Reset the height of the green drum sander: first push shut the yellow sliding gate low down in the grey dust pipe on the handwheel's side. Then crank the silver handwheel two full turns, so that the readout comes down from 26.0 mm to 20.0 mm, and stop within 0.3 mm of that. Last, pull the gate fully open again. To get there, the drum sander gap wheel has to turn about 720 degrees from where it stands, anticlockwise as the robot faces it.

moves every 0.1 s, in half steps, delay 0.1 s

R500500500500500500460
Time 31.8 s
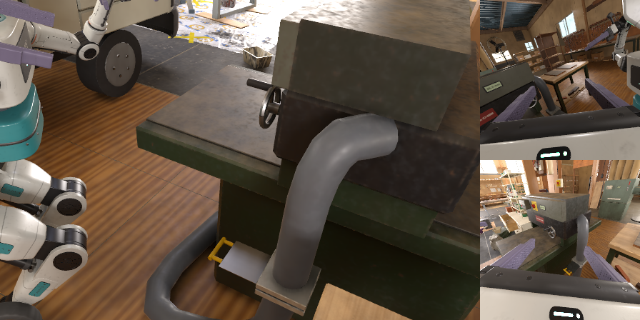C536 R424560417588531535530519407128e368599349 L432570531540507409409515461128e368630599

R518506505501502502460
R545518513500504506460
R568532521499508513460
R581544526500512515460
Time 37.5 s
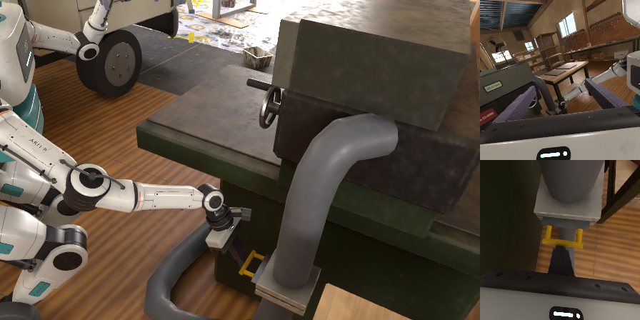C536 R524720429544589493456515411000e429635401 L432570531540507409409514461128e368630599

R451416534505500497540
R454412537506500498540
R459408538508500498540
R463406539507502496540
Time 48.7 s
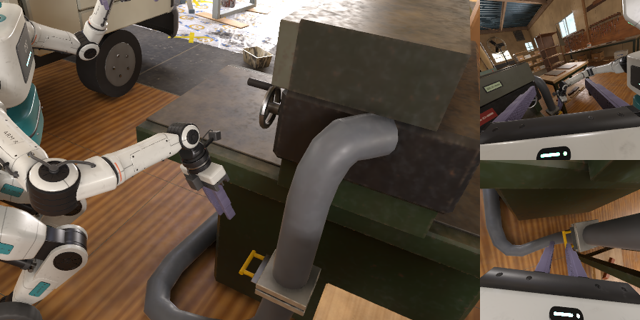C536 R510683435543590499569466436029e428617383 L432570531540507409409515461128e368630599

R541586468478472502500
R546586471479472499500
R543584476485478500500
R540578485489486499500
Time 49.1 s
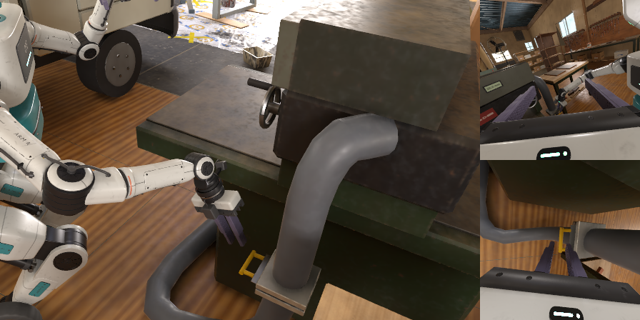C536 R520703428543590494580459456029e431623391 L432570531541507409409515461128e368630599

R533566493
R528556497
R522544498
R516534498
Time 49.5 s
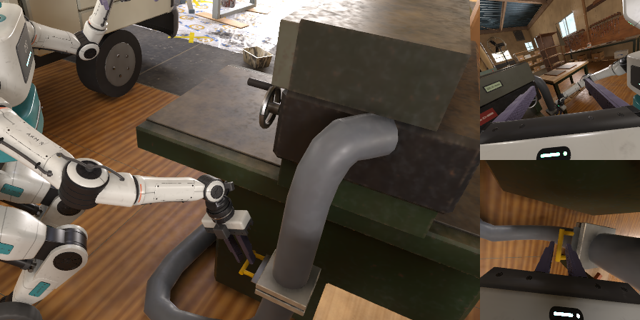C536 R526716427543590493581458459029e433629402 L432570531541507409409515461128e368630599

R512522499
R506514500500498500471
R504506501
hold
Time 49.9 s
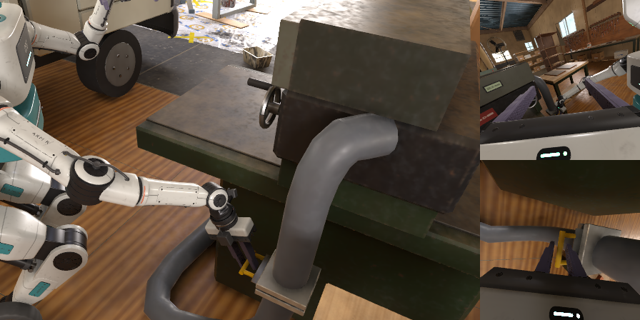C536 R528719427543590494581458460029e434630406 L432570531540507409409515461128e368630599

R502500499
hold
hold
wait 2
R478500510
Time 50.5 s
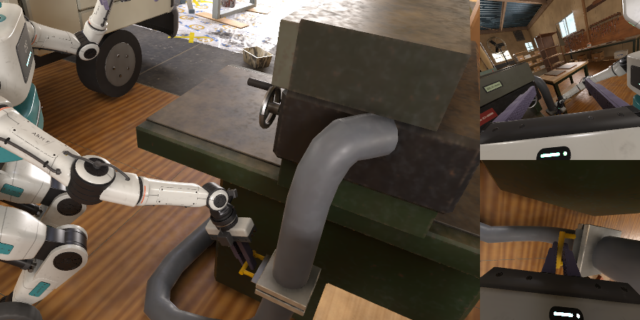C536 R528719427543590494581458460013e434630406 L432570531540507409409515461128e368630599

R452500523
R434500532
R432502533501500502500
R432502533
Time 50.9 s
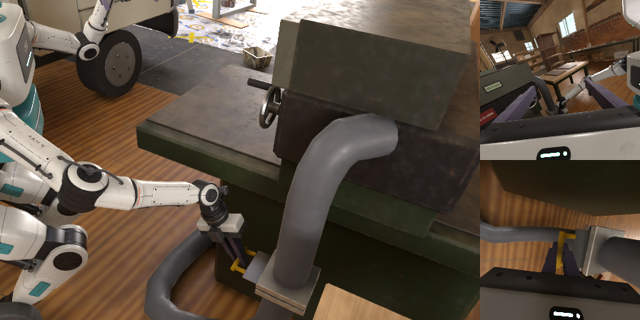C536 R519719432545589493581457460013e430630397 L432570531540507409409515461128e368630599

R436502532
R445502527
R454502523
R463502518
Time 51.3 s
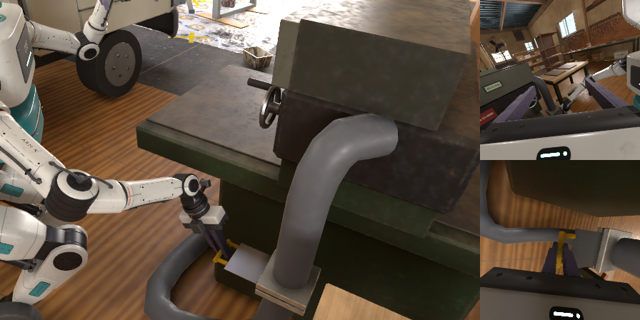C536 R508719437545589493580456460013e428631392 L432570531540507409409515461128e368630599

R471502514
R475502513
hold
hold
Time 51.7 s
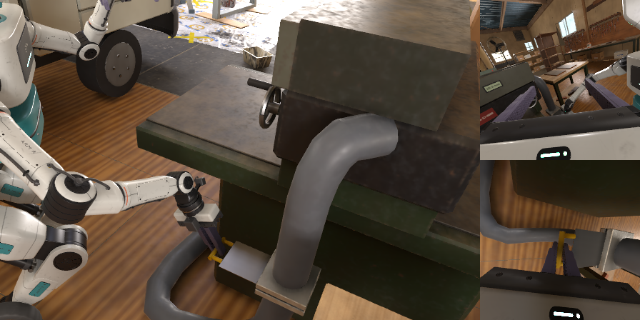C536 R506719438545589492580456460013e428631392 L432570531540507409409515461128e368630599

R482502509502500506516
R489500505
R493500504
R495496503
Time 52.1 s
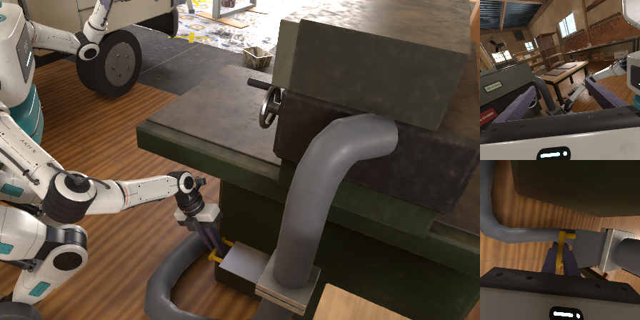C536 R505719439544590493581458460030e428631392 L432570531540507409409515461128e368630599

R492476500
R478454502
R464432504
R454420504500500500540
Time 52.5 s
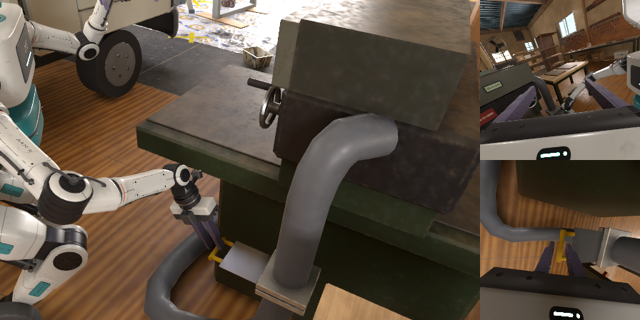C536 R500710439544590493581458460029e427627387 L432570531540507409409515461128e368630599

R446420500500500500540
R441428497501500502540
R445440496501500502540
R453452496500500500521
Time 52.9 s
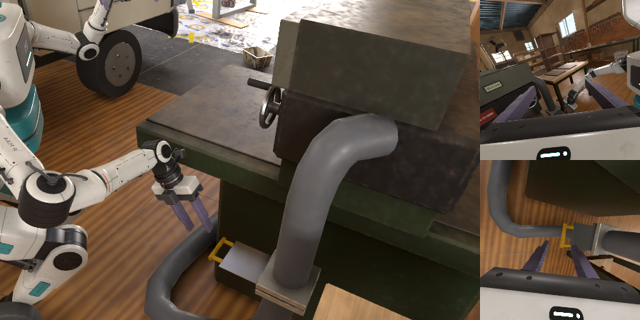C536 R488693439544590494581457460077e423620378 L432570531540507409409515461128e368630599

R472474497
R491492498
hold
hold
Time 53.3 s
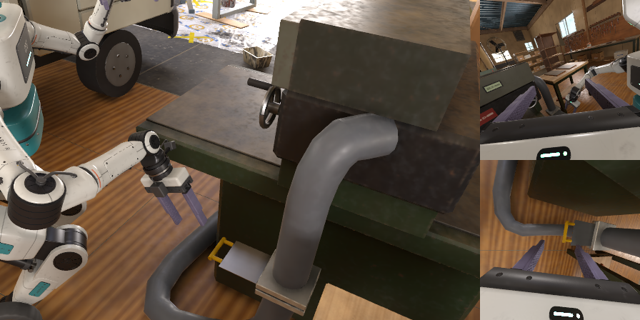C536 R484690438544590494581457460080e422618376 L432570531540507409409515461128e368630599

hold
hold
hold
hold
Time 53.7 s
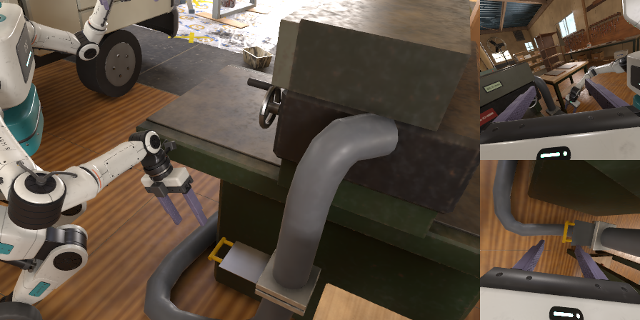C536 R484690438544590494581457460080e422618376 L432570531540507409409515461128e368630599

hold
hold
hold
hold
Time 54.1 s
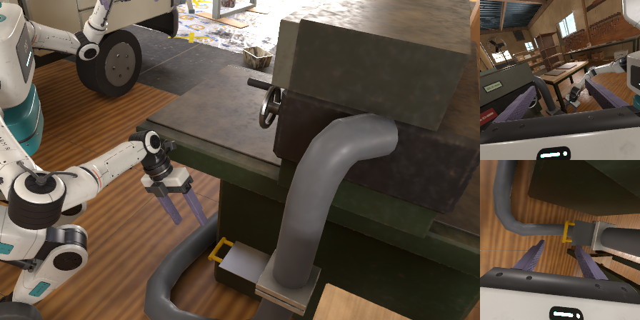C536 R484690438544590494581457460080e422618376 L432570531540507409409515461128e368630599

done
